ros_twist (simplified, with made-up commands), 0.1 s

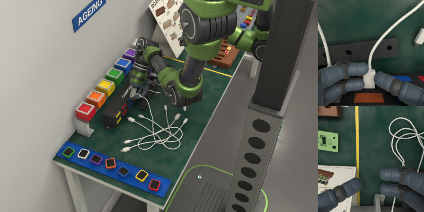R 333 -290 159, 8 1 -100, -15 99 0, 22, tips 0 -20 130, 12 19 131, -12 19 130. L 425 8 34, 1 2 -100, 6 100 2, 9, tips 0 12 128, 12 -12 130, -12 -15 130. Base. Camera -216 1102 1292, 31 -62 -72, -90 -44 0

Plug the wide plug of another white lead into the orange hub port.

right_twist: {linear: {x: 0.004, y: 0.000, z: -0.001}, angular: {x: 0.00, y: 0.00, z: 0.00}}
right_gripper: {position: 0.022}
right_thumb: {thumb_x: 0.000, thumb_y: 0.000, thumb_z: 0.000}
right_index: {index_x: 0.000, index_y: 0.000, index_z: 0.000}
right_middle: {middle_x: 0.000, middle_y: 0.000, middle_z: 0.000}
left_twist: {linear: {x: -0.069, y: 0.001, z: 0.001}, angular: {x: 0.00, y: 0.00, z: 0.00}}
left_gripper: {position: 0.000}
left_thumb: {thumb_x: 0.000, thumb_y: 0.000, thumb_z: 0.000}
left_index: {index_x: 0.000, index_y: 0.000, index_z: 0.000}
left_middle: {middle_x: 0.000, middle_y: 0.000, middle_z: 0.000}
cmd_vel: {linear: {x: 0.000, y: 0.000}, angular: {z: 0.00}}
